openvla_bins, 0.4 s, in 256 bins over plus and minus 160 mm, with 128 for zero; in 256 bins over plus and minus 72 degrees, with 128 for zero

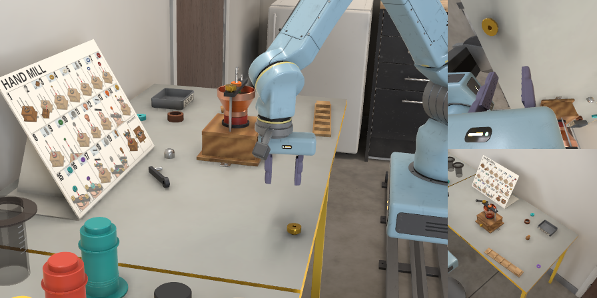R 90 53 1195, -2 94 35, -100 -5 8, 43. Base. Camera 1312, 2 -94 -35

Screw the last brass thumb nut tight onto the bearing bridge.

138 165 94 129 99 117 153 128 128 128
